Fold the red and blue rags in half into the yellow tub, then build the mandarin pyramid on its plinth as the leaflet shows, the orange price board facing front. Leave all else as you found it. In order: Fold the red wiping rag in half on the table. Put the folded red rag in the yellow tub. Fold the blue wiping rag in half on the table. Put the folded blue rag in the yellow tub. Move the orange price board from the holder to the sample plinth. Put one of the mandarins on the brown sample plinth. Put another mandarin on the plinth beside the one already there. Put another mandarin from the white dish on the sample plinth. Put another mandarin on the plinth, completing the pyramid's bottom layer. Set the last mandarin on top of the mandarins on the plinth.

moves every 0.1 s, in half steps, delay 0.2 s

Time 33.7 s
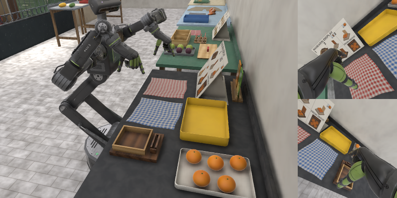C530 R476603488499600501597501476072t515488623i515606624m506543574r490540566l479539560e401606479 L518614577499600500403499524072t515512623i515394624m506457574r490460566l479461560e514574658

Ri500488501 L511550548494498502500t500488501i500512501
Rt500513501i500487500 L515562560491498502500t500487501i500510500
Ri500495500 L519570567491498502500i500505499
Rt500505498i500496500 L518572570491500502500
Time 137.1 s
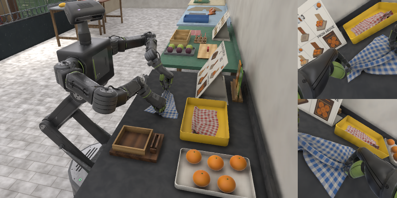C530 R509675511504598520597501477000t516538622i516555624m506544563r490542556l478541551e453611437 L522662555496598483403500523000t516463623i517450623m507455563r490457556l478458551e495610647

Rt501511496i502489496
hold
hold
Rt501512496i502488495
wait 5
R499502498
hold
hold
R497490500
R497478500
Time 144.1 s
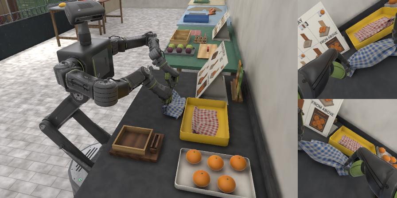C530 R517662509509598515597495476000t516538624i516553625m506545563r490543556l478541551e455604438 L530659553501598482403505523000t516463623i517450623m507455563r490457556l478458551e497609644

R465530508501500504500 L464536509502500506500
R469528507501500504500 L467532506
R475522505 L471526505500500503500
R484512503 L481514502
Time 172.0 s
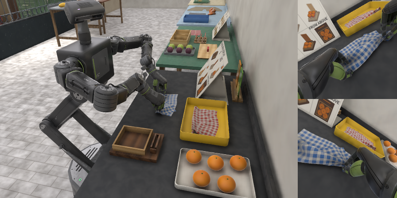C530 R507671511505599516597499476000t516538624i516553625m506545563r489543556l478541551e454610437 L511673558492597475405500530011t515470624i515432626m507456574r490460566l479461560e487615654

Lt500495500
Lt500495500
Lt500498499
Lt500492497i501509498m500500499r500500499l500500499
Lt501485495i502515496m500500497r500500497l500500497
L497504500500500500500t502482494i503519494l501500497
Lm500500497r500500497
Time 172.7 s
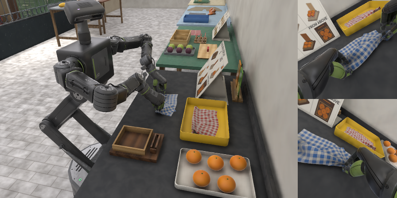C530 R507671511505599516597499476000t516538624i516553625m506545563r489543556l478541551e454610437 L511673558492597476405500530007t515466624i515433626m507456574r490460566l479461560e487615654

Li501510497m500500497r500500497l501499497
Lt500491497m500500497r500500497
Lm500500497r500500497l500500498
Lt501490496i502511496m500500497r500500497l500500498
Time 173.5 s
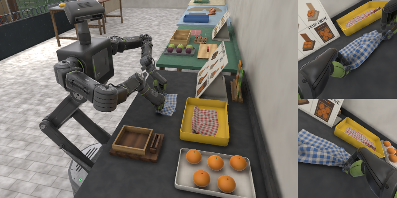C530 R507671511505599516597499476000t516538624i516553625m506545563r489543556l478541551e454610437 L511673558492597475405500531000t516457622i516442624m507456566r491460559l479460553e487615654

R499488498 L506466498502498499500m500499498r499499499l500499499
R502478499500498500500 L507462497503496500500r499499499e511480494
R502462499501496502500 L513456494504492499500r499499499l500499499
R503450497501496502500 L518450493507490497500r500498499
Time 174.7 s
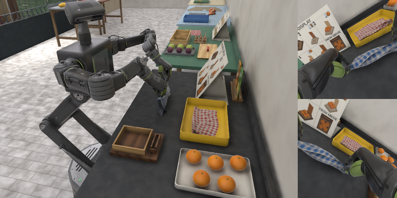C530 R510648510503599517598500481000t516538624i516553625m506545563r489543556l478541551e452595436 L519646556497598483402500520000t516457622i516442624m507455562r490457556l478458551e495605647

R502420499 L510420497500504500500e502466493
R503426497500502500500 L509428495
R503440497500504500500 L507442497500502500500
R500460500 L505460496
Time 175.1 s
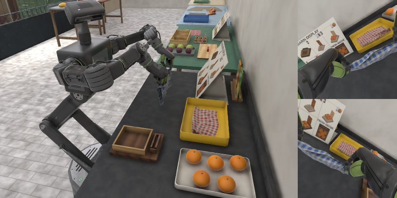C530 R512630510504598517598500478000t516538624i516553625m506545563r489543556l478541551e451586437 L522629556496598483403500523000t516457622i516442624m507455562r490457556l478458551e495597646

L502480499
R499494498
hold
hold
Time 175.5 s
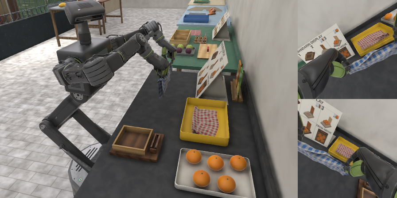C530 R512622510504599517597500477000t516538624i516553625m506545563r489543556l478541551e450581439 L524620556496598483403500523000t516457622i516442624m507455562r490457556l478458551e496594644

hold
hold
hold
hold
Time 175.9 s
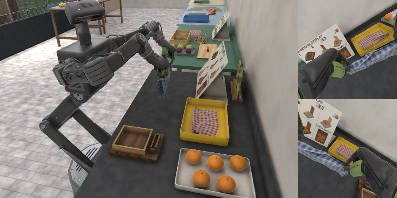C530 R512621510504599517597500477000t516538624i516553625m506545563r489543556l478541551e450581439 L524620556496598483403500523000t516457622i516442624m507455562r490457556l478458551e496594644

hold
hold
hold
hold
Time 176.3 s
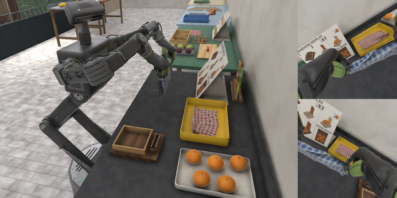C530 R512621510504599517597500477000t516538624i516553625m506545563r489543556l478541551e450581439 L524620556496598483403500523000t516457622i516442624m507455562r490457556l478458551e496594644

R497498500
hold
hold
L496498498
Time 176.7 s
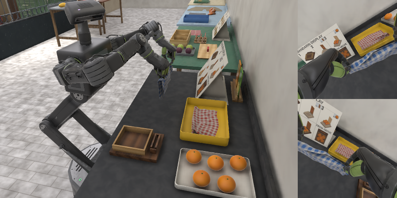C530 R512622510504598517597500477000t516538624i516553625m506545563r489543556l478541551e450581439 L524620556496598483403500523000t516457622i516442624m507455562r490457556l478458551e496594644

hold
hold
hold
hold
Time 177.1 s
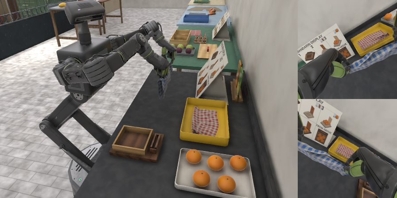C530 R512622510504599517597500477000t516538624i516553625m506545563r489543556l478541551e450581439 L523620556496598483403500523000t516457622i516442624m507455562r490457556l478458551e496594644

hold
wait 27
B500500501
B499500511
B499499526
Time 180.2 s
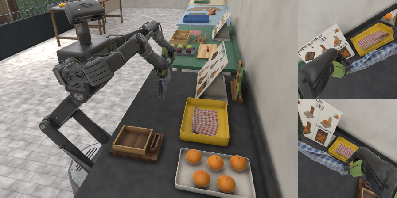C530 R512622510504599517597500477000t516538624i516553625m506545563r489543556l478541551e450581439 L523620555496598483403500523000t516457622i516442624m507455562r490457556l478458551e496594644

B499499535
B498499531
B499500517
hold
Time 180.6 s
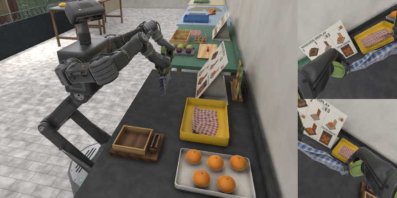C530 R514622517503598517599500483000t516538624i516553625m506545563r489543556l478541551e457581442 L522620563497598483401500517000t516457622i516442624m507455562r490457556l478458551e489594649

hold
hold
hold
hold
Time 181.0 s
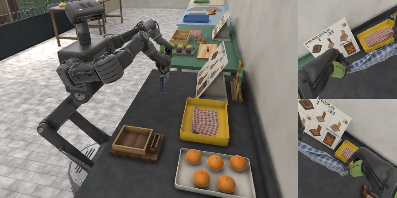C530 R515622520502599517599500486000t516538624i516553625m506545563r489543556l478541551e460581444 L522620567498598482401500514000t516457622i516442624m507455562r490457556l478458551e486594652

hold
hold
hold
hold
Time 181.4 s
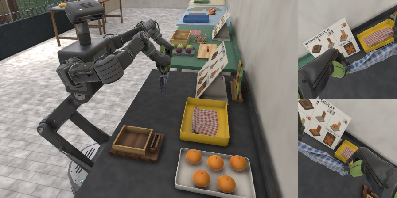C530 R515621520502599517599500486000t516538624i516553625m506545563r489543556l478541551e460581443 L521620567498598482401500514000t516457622i516442624m507455562r490457556l478458551e486594652

hold
hold
hold
hold
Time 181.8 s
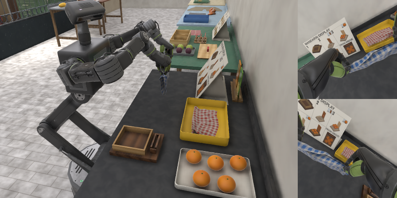C530 R515622520502599517599500486000t516538624i516553625m506545563r489543556l478541551e460581443 L522620567498598483401500514000t516457622i516442624m507455562r490457556l478458551e486594652

hold
hold
hold
hold
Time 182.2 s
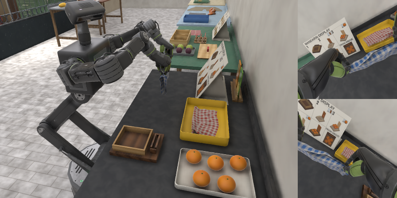C530 R515622520502599517599500486000t516538624i516553625m506545563r489543556l478541551e460581443 L522620567498598483401500514000t516457622i516442624m507455562r490457556l478458551e486594652

hold
hold
R512498483500500497500 L513500484499500496500
R529500466499502493500 L532500466498502491500
R548502448498504488500 L550502447497502487500
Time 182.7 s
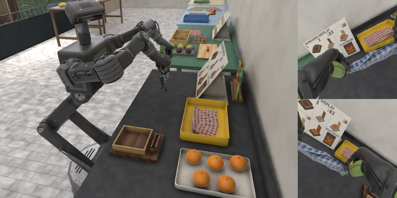C530 R515622520502599517599500486000t516538624i516553625m506545563r489543556l478541551e460581443 L522620567498598483401500514000t516457622i516442624m507455562r490457556l478458551e486594652

R558504435497504487500 L564504436497502484500
R564504430497502487500 L570506431498504481500
R566502429497502484500t500510497i501491497 L572506426496504480500e536502443
R567502427497504484500t501512496i502489496 L573504428496504480500
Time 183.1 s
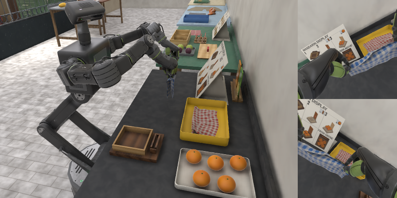C530 R523622512508598516599494485000t516538624i516553625m506545563r489543556l478541551e457585439 L530621558504598481401507515000t516457622i516442624m507455562r490457556l478458551e493595644

R566502429497504484500t501514495i502487495 L573502428496502480500
R566502429497504484500t501515495i503486494m500500499 L573506428496502480500
R567502427497504484500t501517494i503484493l500501500 L573506428494504479500
R567502427497504484500i503483493 L574506430494504479500e521514437
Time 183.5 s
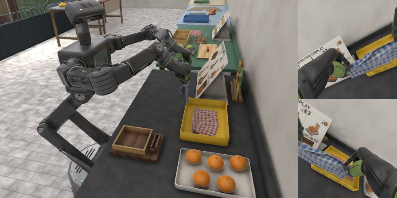C530 R541624494520597513597482482000t516539624i516553625m506545563r489543556l478541551e455590435 L550623540518596479404522518000t516457622i516442624m507455562r490457556l478458551e500596630

R567504430497504484500 L574506430495502478500
R567502430496504483500 L574504430495502478500
R567502430496504483500t501518493 L573506431496504480500
R568502432497504484500 L573506431496504480500
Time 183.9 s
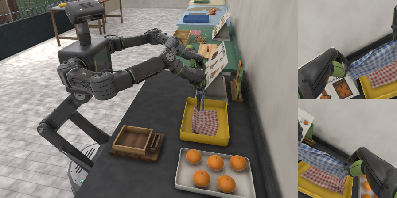C530 R557625478531594511594471480000t516539624i517553626m506545562r489543556l478542551e455594434 L567624524531592475409536519000t516457622i516442624m507455562r490457556l478458551e506599615

R566508436497504484500 L573510431495502481500e503518408
R560530444498504488500 L567530443496502485500e498526414
R548554458 L553554460497502490500e495538427
R526566481 L528568480499500496500e493536454
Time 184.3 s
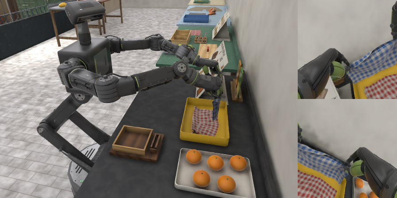C530 R573627462542590508589460479000t516539624i517553626m506545562r489543556l478542551e459599437 L584627508542586472415549521000t516457622i516442624m507455562r490457556l478458551e507603596

R501568502500500503500 L502568499500500503500e498538481
R476554512501500504500t501515495i502485494 L476554509501500507500e501530507
R460544514t500510497i501491497r500500499 L461544516502500509500e504520520
R454542514501502504500t499508497i500492497 L454540514502500509500
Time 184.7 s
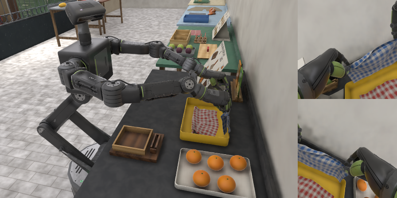C530 R580641456542590507589460478000t516539624i517553626m506545562r489543556l478542551e462605440 L591641502544585471416550521000t516457622i516442624m507455562r490457556l478458551e507610586

R457538514m500500501r501500500 L456540512502500509500
R457540514501500504500t500509497r500500501 L456540512503500510500
R456540512502500506500t500510497i501491497 L457538514503500510500
R454540514502500506500t500509497i501492497l501499500 L456540515502500509500
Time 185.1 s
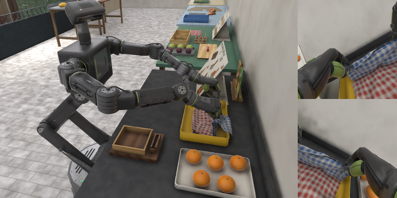C530 R571651459540591508590462477000t516538624i516553626m506545563r490543556l478542551e457610435 L582651505538588473413545522000t516457622i516442624m507455562r490457556l478458551e507615592

R456540515501500504500 L454538514502500509500
R456538515501498504500 L456538512502500512500e498510517
R456538512501498504500 L458536511502500512500
R462534510501500504500t500504499i501497499m500500502r500500502l500499501 L463532512502500509500t500496498i501506498m500500502r500501502l500501501
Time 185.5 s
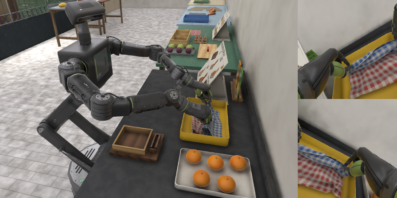C530 R561660461537592509591466477000t515539624i516553626m506545563r490543557l478541551e451614430 L572660507532591474410538522000t516457622i516442624m507455562r490457556l478458551e506619598

R469528510501500504500t500494500i500507500m500498506r501497504l501499503 L469526510502500506500t499508501i499497500m499501507r500501504l501501503
R482514507t500488500i499513500m500498509r501496506l501499505 L482514507t499516502i499491501m499500507r500503507l501502507
Rt499487500i498514500m500499504r500499506 L493504503501500502500t499517502i499490502m500501509r500502507l500501505
Ri499509500m500500502r500500505 Lt499511501r500501505
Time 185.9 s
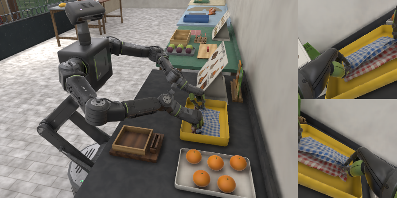C530 R553668463534593510592468477000t515538624i517555625m506545566r490542559l478540552e447618427 L564667509526593476408532523000t516459622i516442624m507456565r490458558l478459552e506622601

Rt500497500m500500502l500500502 Ll500500502
Rr500500502 Lt500501500r500500502
Rm500500502l500500502
Rm500500502 L500496503l500500501
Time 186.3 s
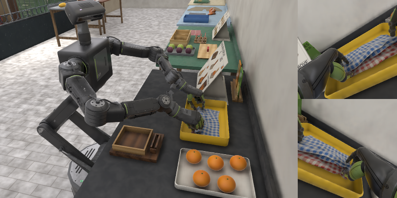C530 R552668464534594510592469477015t515526624i515568625m507543572r490540566l479540557e446618427 L564668509525594476408531523015t515474624i515432626m507457574r490460565l478460558e506622601

R498496504 L501496504
Rl500499501
hold
Ll501501501
R500498503
R500488503 L498488501
R498468501 L500474500
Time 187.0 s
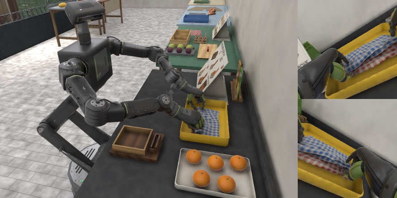C530 R552668464534594510592469477015t515526624i515568625m507543575r490540566l478539559e446618427 L564668510525594476408531523016t515475624i515432626m507457574r490460566l478461559e506622601

R498446501e503470497 L507466497501500504500t500491501i500506500
R500432503e503460497 L519468492503500513500
R501428502 L530478486505500522500t500495500i500506500
R501434502 L539492484506500526500t500498499i500503499
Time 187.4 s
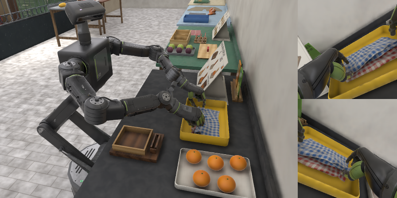C530 R552662464534594510592469477015t515526624i515568625m507543575r490540566l478539559e446614427 L565664509524594476407530523013t515473624i515433626m507457574r490460566l479461560e506619600

R500448500 L536500484506498523500t501492498i501509498m500500499r500499499l500500499
R500460500 L525500490504498517500t500496499i500504499m499500500
R498474501 L512504496500500510500t500492498i501508498m500500498r500499498l500499498
L504512502500500503500t501488496i502512496m500500497r500500497l501500497
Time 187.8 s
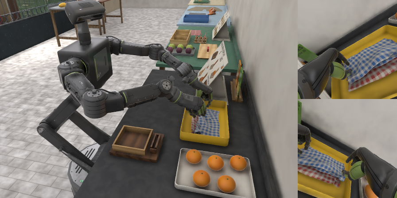C530 R553649464534594510592469477015t515526624i515568625m507543575r490540566l478539559e447607426 L572662506507598481404512524002t515465624i516441625m507457574r490460566l479461560e506615589

L500518503t500501500i500499500m500500501r500500501l500500501
L498520501t500507502i499494502
L498520501i499494502l500500502
L497518503r500500501
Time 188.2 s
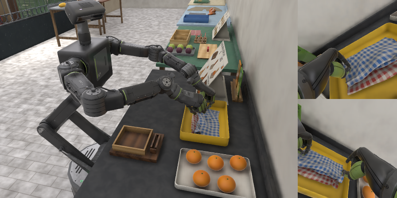C530 R553646464534594510592469477015t515526624i515568625m507543575r490540566l478539559e447606426 L574665505502598481403507523000t515459623i517447623m506457572r490460564l479461557e506616585

L497518503
L497516503e501502492
L500510503
L500502503
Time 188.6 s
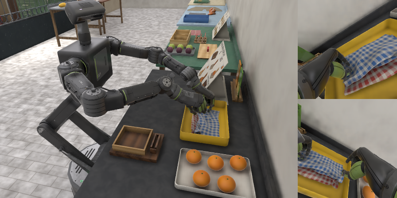C530 R553646464534594510592469477015t515526624i515568625m507543575r490540566l478539559e447606426 L573670505502598481403507524001t515465624i516442625m506457574r490459566l479461559e505618584

hold
Lt499500500
R500498503
hold
hold
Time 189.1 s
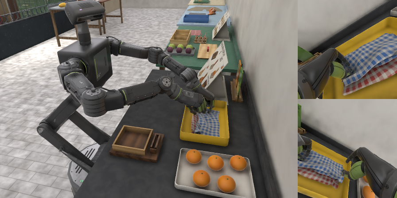C530 R553646464534594510592469477015t515526624i515568625m507543575r490540566l478539559e447606426 L574671505503598481403507523001t515465624i516442625m506457574r490460566l479461559e505618584

L504502502
L511502501
L516502500
L516502500
L513502500
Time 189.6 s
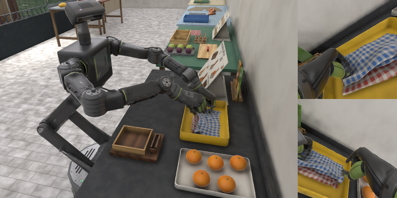C530 R553646464534594510592469477015t515526624i515568625m507543575r490540566l478539559e447606426 L575671504503598481403507523002t515465624i516442625m506457574r490460566l479461559e505618583

L513500500
L513500500
L513498500
L507484502
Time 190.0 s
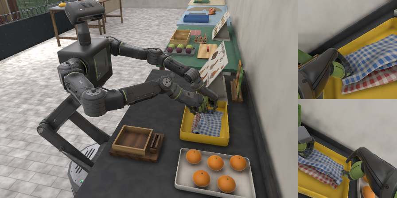C530 R553646464534594510592469477015t515526624i515568625m507543575r490540566l478539559e447606426 L579671504502598481403507523002t515466624i516442625m506457574r490460566l479461559e504618578

L501468504
L497458505
L492454506
L482446509499500496500
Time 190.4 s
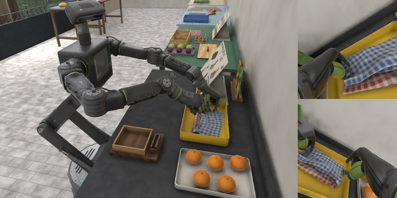C530 R553646464534594510592469477015t515526624i515568625m507543575r490540566l478539559e447606426 L580667504502598481403507523002t515466624i516442625m506457574r490460566l479461559e504617576

L472436513498500491500
L466426515497500490500e511466558
L463424517497500490500e510460551
L470438514498500491500
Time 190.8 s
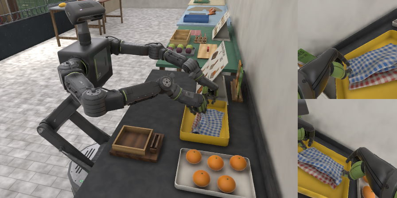C530 R553646464534594510592469477015t515526624i515568625m507543575r490540566l478539559e447606426 L576654505507598480403512523002t515466624i516442625m506457574r490460566l479461559e506612584

L478460510
L488478504
L497492503500500500500
hold
